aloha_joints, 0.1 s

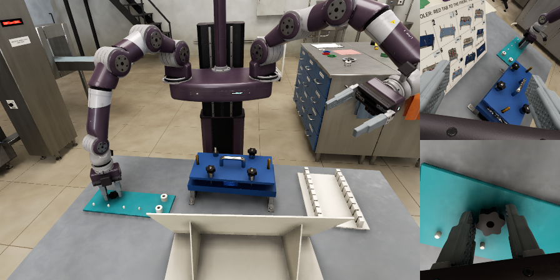R joints 29 61 32 63 1 23 -53, 446 -401 25, 1 0 -100, -39 92 -1, 39. L joints 41 51 8 68 -123 -93 -115, 512 328 373, 27 -88 -40, -87 -40 29, 94. Torso joints 849. Base. Camera 1075 39 651, -85 -8 -52, -7 100 -4
[0.709, 0.898, 0.140, 1.189, -2.145, -1.616, -2.010, 1.00, 0.508, 1.073, 0.563, 1.091, 0.010, 0.402, -0.920, 0.42, 0.849, 0.000, 0.000, 0.000]

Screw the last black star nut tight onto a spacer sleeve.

[0.708, 0.899, 0.140, 1.188, -2.145, -1.616, -2.009, 0.99, 0.506, 1.075, 0.561, 1.089, 0.008, 0.406, -0.908, 0.00, 0.849, 0.000, 0.000, 0.000]
